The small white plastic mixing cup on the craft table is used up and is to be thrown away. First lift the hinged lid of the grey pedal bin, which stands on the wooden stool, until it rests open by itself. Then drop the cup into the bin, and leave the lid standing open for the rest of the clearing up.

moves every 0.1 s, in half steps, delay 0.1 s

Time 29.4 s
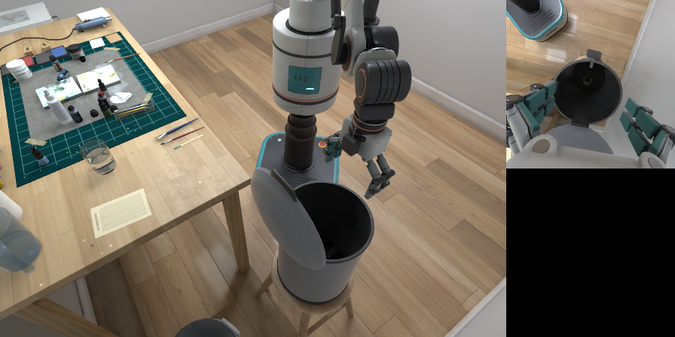C550 R550639358500600500554500416120e548508453

hold
hold
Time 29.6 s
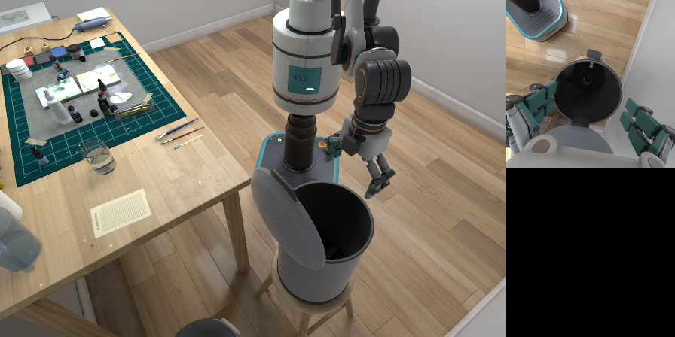C550 R550639358500600500554500416120e548508453

hold
hold
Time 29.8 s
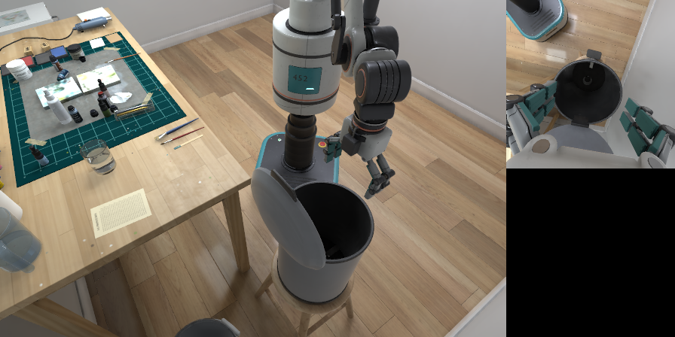C550 R550639358500600500554500416120e548508453

done
